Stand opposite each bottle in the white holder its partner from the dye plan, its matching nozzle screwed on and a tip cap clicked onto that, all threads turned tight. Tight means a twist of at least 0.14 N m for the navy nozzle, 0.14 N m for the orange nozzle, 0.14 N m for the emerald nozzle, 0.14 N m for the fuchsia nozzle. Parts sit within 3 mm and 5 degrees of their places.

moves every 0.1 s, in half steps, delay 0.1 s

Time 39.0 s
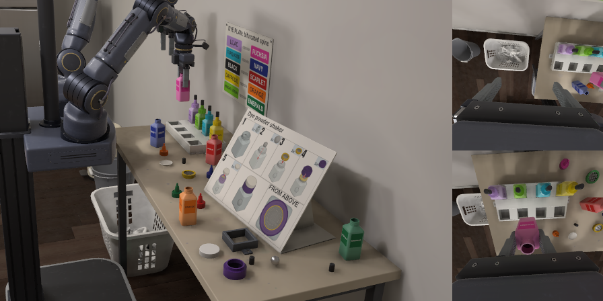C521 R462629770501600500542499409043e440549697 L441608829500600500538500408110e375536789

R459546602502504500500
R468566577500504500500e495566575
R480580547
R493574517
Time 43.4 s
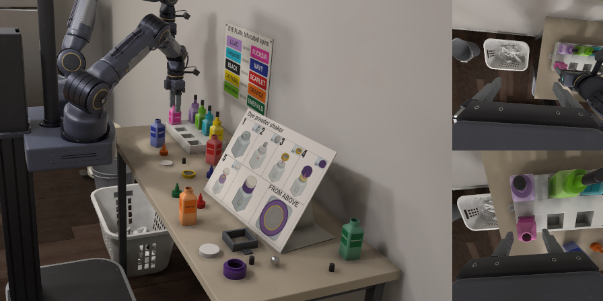C521 R453652783500600500542500409068e439562712 L441608829500600500538500408110e375536789

R471460382500476500500
R467484367500474502500e510430398
R467492369500474502500e506442401
R467498371498474500500e500452406
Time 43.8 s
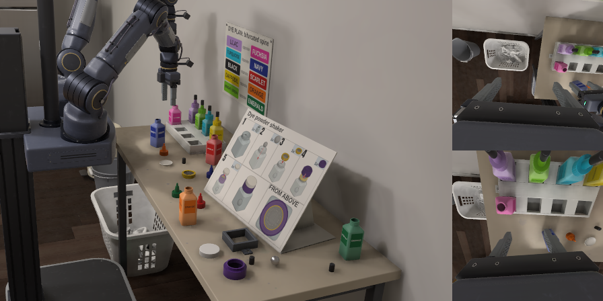C521 R448646761500600501556500417068e440546691 L441608829500600500538500408110e375536789

R470502386498476500500e494462419
R478518418500484502500
R490530459500492502500
R495524485
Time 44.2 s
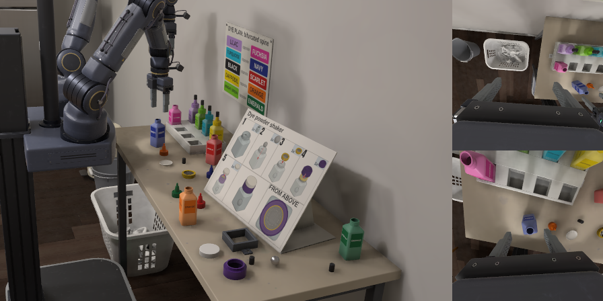C521 R443649742500600501567501426068e440541680 L441608829500600500538500408110e375536789

R497510493
hold
hold
hold
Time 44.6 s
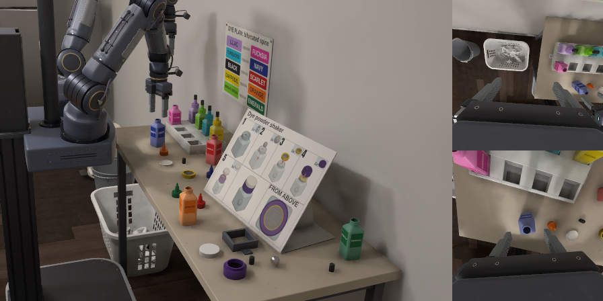C521 R443651741500600500567500426068e440542681 L441608829500600500538500408110e375536789

hold
R500500500
hold
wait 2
R496522499500496498500
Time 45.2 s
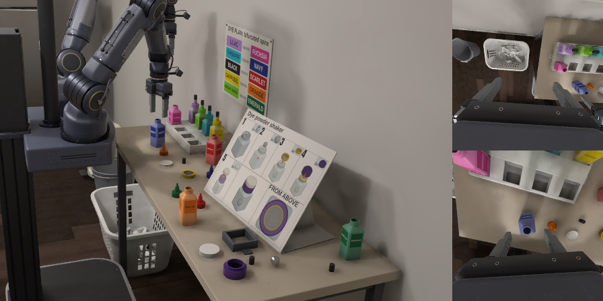C521 R443651741500600500567500426068e440542681 L441608829500600500538500408110e375536789

R496544499500494498500
R496560499500494500500
R498562498
R498556498
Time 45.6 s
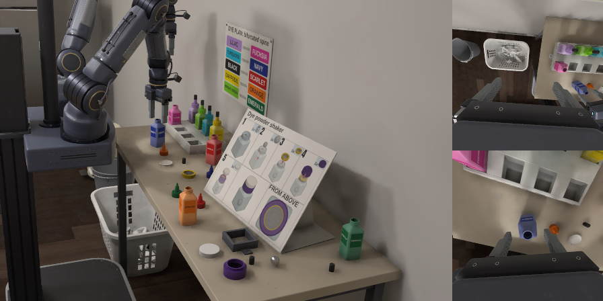C521 R442662741500600500570500429068e443546688 L441608829500600500538500408110e375536789

R498542498
R498524498
hold
hold
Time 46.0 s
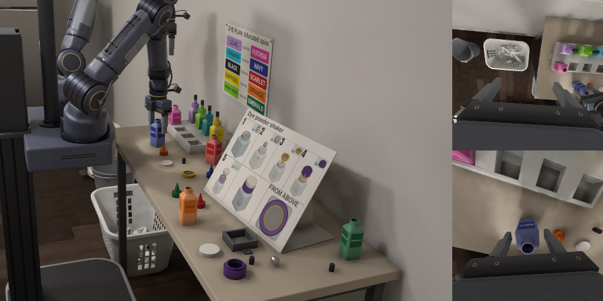C521 R442668741500600500570500429068e444549691 L441608829500600500538500408110e375536789

R498498498500500500472
hold
hold
hold
hold
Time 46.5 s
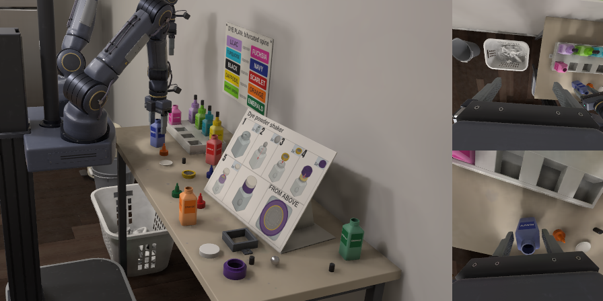C521 R442668741500600500570500429046e444549691 L441608829500600500538500408110e375536789

hold
hold
R498498498500500500496
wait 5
R500474498
R500446498
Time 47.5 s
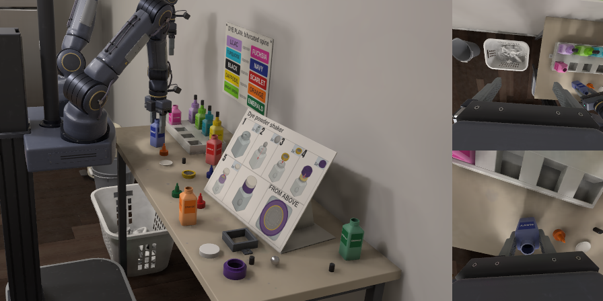C521 R442665741500600500570500429043e443548690 L441608829500600500538500408110e375536789

R498414498
R500396498
R508384500500502500500
R522388504500508500500
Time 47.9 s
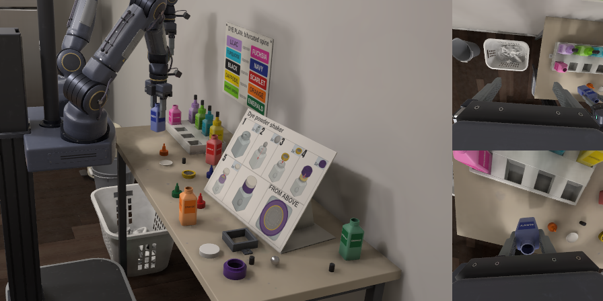C521 R443646741500600500570500428043e438540679 L441608829500600500538500408110e375536789

R554416515500520500500
R586452527500534500500
R609488534498542500500e538532532
R609512534500542500500
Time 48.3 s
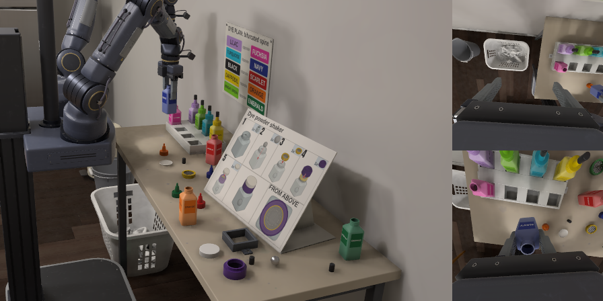C521 R459634746500600499553500415043e441541679 L441608829500600500538500408110e375536789

R581546524500530500500
R547570511500518498500
R518570504
R504554499
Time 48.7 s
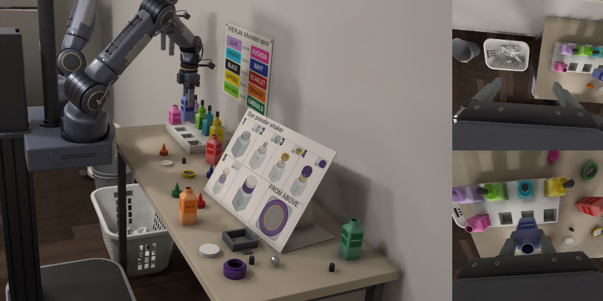C521 R471648750500600499540499408043e447549686 L441608829500600500538500408110e375536789

R498530498
R498510498
hold
hold
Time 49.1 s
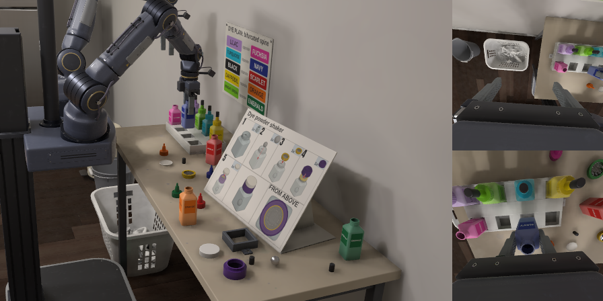C521 R471650750500600499540499408043e448551687 L441608829500600500538500408110e375536789

R498510498500502500500
R498522498
R501526496
R501522496
R498520498
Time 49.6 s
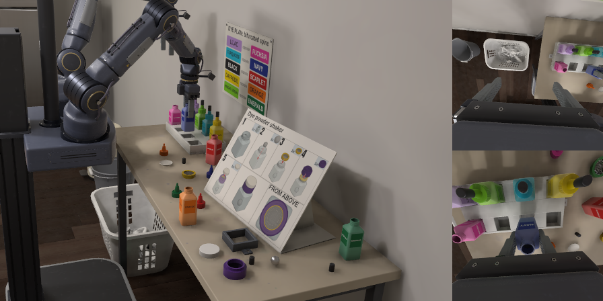C521 R471655750500600499539499408043e449553689 L441608829500600500538500408110e375536789

R498522498
R498522498
R498522498
R498522498
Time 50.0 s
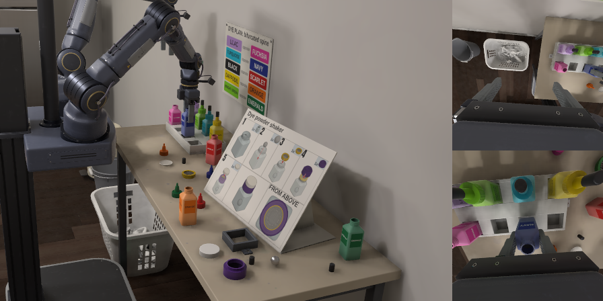C521 R471660750500600499539499408043e450555691 L441608829500600500538500408110e375536789

R498528498
R500530498
R500528498
R498516498
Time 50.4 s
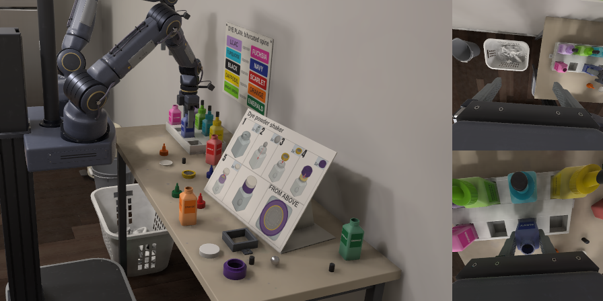C521 R471666750500600499539499408043e452558693 L441608829500600500538500408110e375536789

R498504498
hold
hold
R498500498500500500518
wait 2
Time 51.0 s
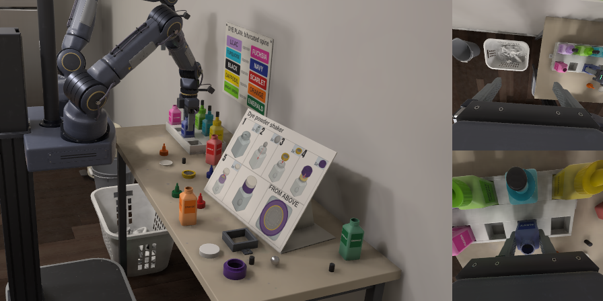C521 R471667750500600499539500408043e452558693 L441608829500600500538500408110e375536789

hold
hold
hold
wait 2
R498470498
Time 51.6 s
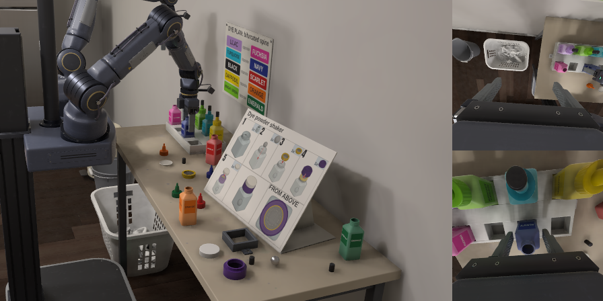C521 R471667750500600499539499408061e452558693 L441608829500600500538500408110e375536789

R499438494502500500507
R501410476
R502410447
R506430409500502500500e483450411
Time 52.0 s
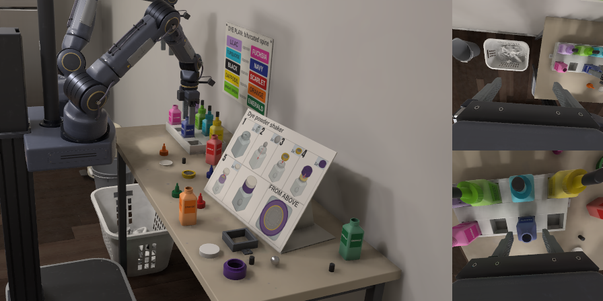C521 R471654747500600500539500408061e448549684 L441608829500600500538500408110e375536789

R506464381
R509486363500502500500
R507494361500502500500
R507498363500504500500
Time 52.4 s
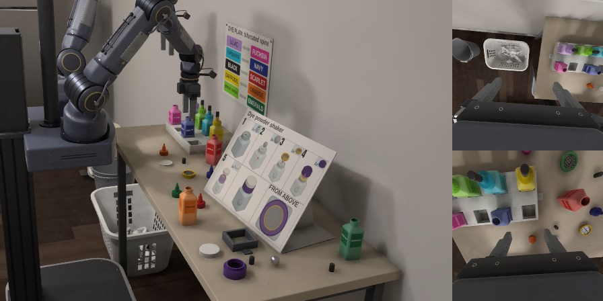C521 R473647719500600501538501407068e444541664 L441608829500600500538500408110e375536789

R507498363
R509498365498502500500
R507498365498502500500
R507498363498504500500
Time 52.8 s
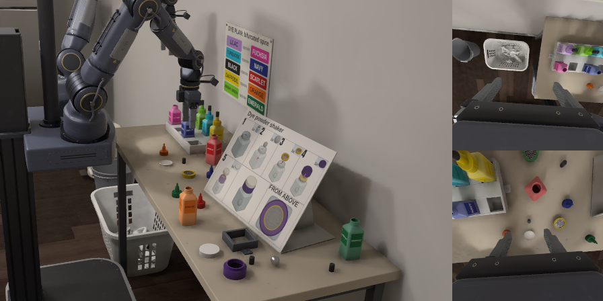C521 R475647691500600501536500407068e435536647 L441608829500600500538500408110e375536789

R507498365
R509498365500502502500
R509498363500502500500
R507498365500504500500
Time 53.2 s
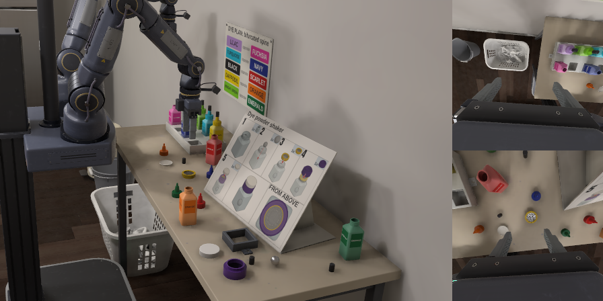C521 R477646663500600501534501406068e426534636 L441608829500600500538500408110e375536789

R506498367
R507498365498502500500
R508498367498502500500
R507498365
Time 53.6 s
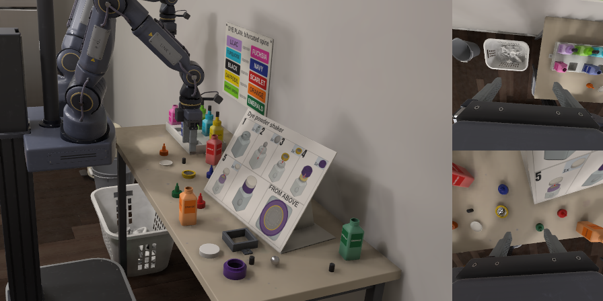C521 R478646638500600501532501405068e422534631 L441608829500600500538500408110e375536789

R507498365500502500500
R507498363
R508498367498502500500
R507500373498502500500
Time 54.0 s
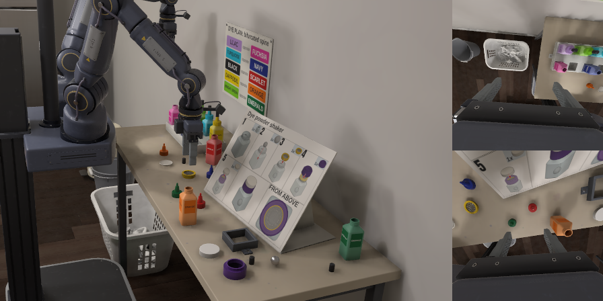C521 R481646607500600501530501405068e424537627 L441608829500600500538500408110e375536789

R505504383498502500500
R504520421
R500532457
R498524487
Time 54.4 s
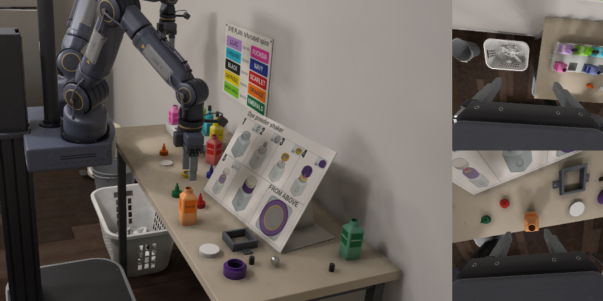C521 R482650589500600500529501404068e430542622 L441608829500600500538500408110e375536789

R498508498
hold
hold
R498498502500502500500
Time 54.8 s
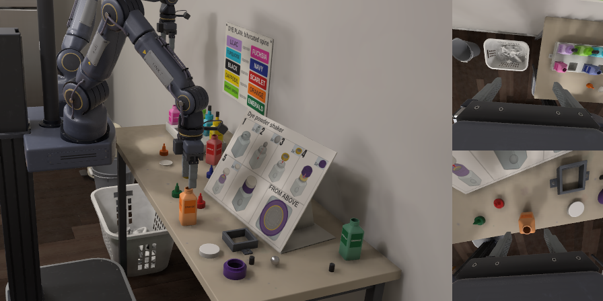C521 R482651589500600500529500404068e431542621 L441608829500600500538500408110e375536789

hold
R498510500
R500532500
R498552502
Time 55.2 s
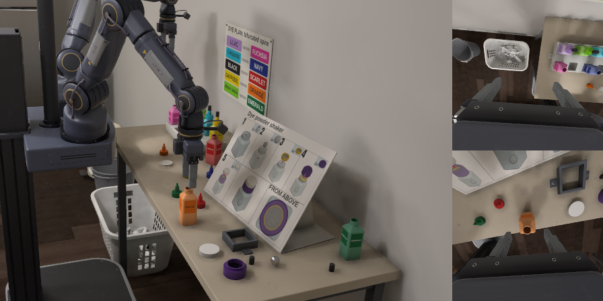C521 R482653589500600500529500404068e432544621 L441608829500600500538500408110e375536789

R498562502
R498560502
R498550500
R498534500
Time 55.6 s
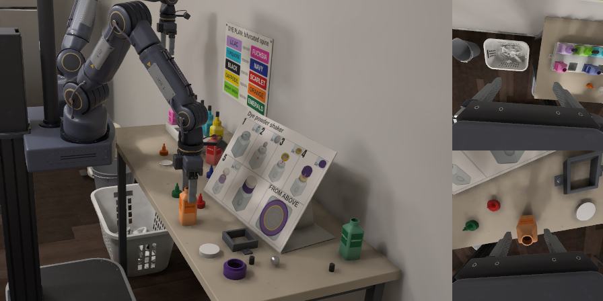C521 R482666589500600500529500404068e438549618 L441608829500600500538500408110e375536789

hold
hold
hold
R498498502500500498472
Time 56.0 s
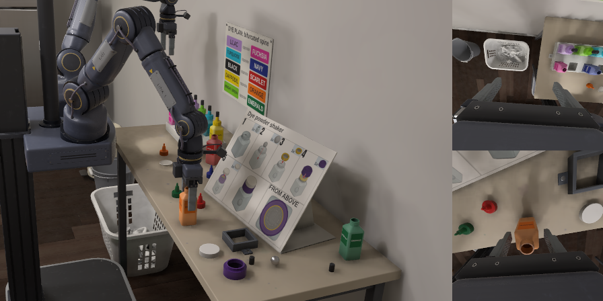C521 R482668589500600500529500404068e439550617 L441608829500600500538500408110e375536789

hold
R498498500500500500500
hold
hold
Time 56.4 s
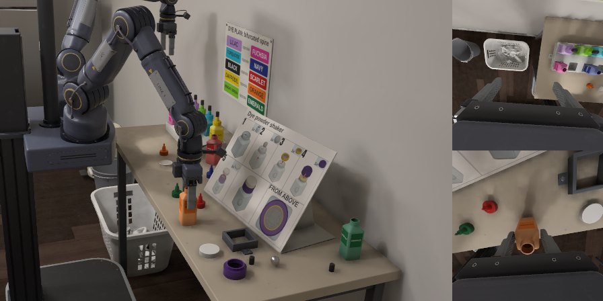C521 R482668589500600500529500404044e439550617 L441608829500600500538500408110e375536789

hold
hold
R498500500500500500496
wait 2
R498472502
R498442500
R498408500
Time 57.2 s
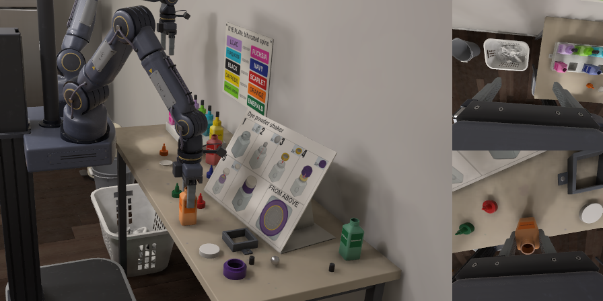C521 R482663589500600500529500404043e436547619 L442608829500600500538500408110e375536789

R497386504
R497376514
R498384532
R498416569500498500500
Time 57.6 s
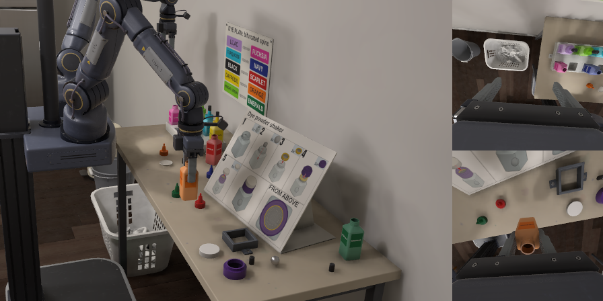C521 R482642591500600500529500404043e425538625 L441608829500600500538500408110e375536789

R497458606
R495486626500496500500
R494496629
R496500632502496500500
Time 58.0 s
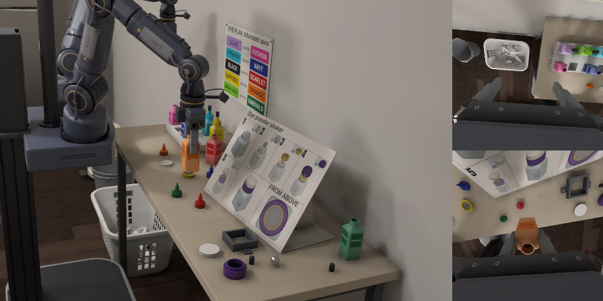C521 R481634616500600499531499405043e416533630 L441608829500600500538500408110e375536789

R496500632
R495498627502498500500
R494498629500498500500
R495500627500496500500
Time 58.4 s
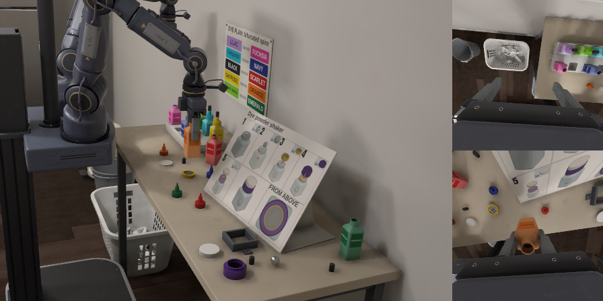C521 R481634639500600500532500405043e416532632 L441608829500600500538500408110e375536789

R496500630
R497498628502498500500
R497498628502498500500e545510519
R495498627e552512527
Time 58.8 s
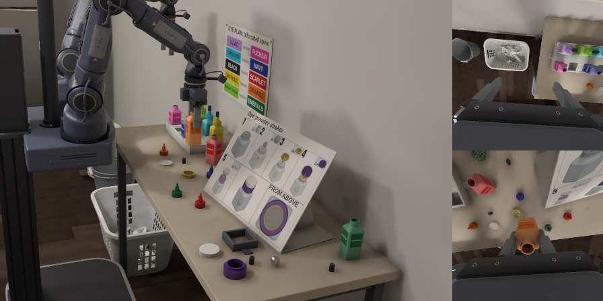C521 R480634666500600500534500406043e424533636 L441608829500600500538500408110e375536789

R496500630502498498500e558514538
R497500628500496498500
R495498627500496500500
R495498627
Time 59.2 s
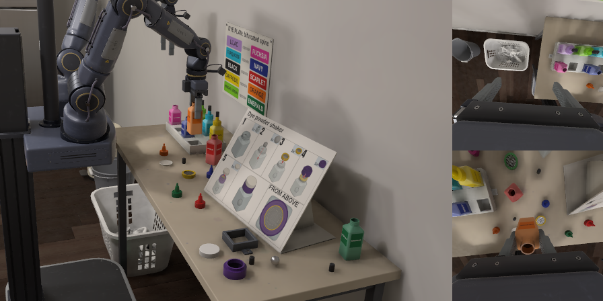C521 R480634693500600499536499407043e435536645 L441608829500600500538500408110e375536789

R496500630502498500500
R497504628502496498500
R496514620
R496542591
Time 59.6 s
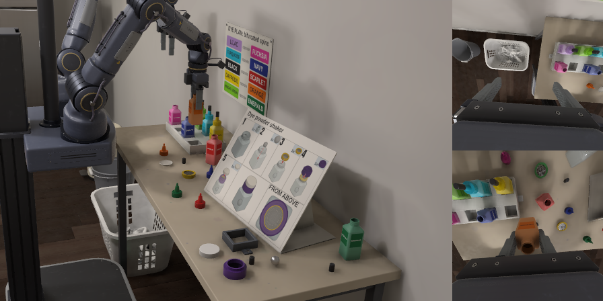C521 R479635723500600500538500408043e445541662 L441608829500600500538500408110e375536789

R497570556
R497574524
R499558504500498500500
R499532496
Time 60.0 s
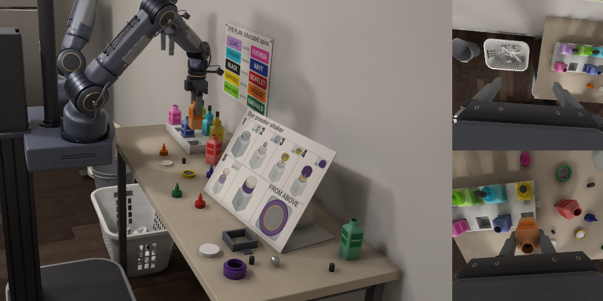C521 R479649732500600500539500408043e451547672 L441608829500600500538500408110e375536789

hold
hold
hold
R500510498
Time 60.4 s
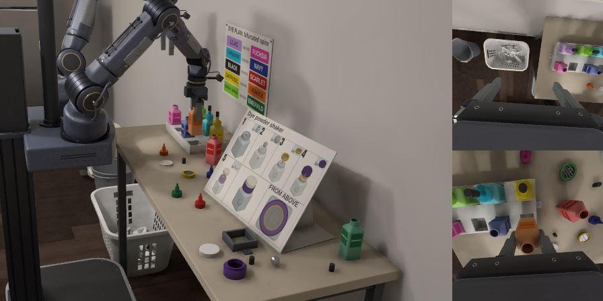C521 R479650731500600500539500408043e451548672 L441608829500600500538500408110e375536789

R500522498
R501526496
R501520496
R498520498
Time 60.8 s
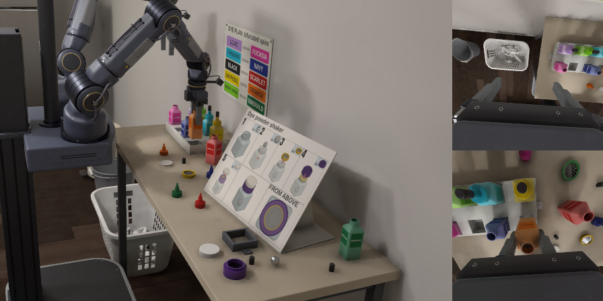C521 R479655731500600500539500408043e453550674 L441608829500600500538500408110e375536789

R498522498e512514502
R498522498
R498520498
R498524498
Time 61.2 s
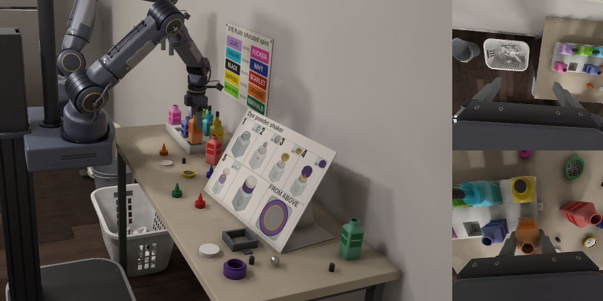C521 R479660731500600500539500408043e455552675 L441608829500600500538500408110e375536789

R498528498
R498530498
R498528498
R498518500
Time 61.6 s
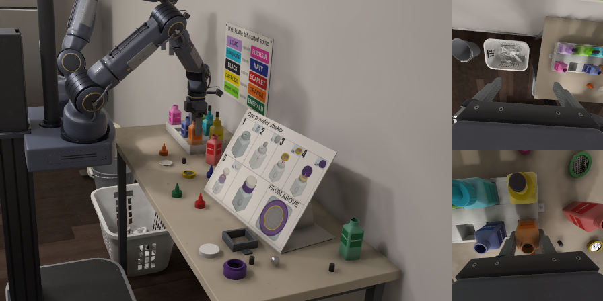C521 R479667731500600500539500408043e457555677 L441608829500600500538500408110e375536789

hold
hold
R498498498
hold
hold
R498500498500500500518
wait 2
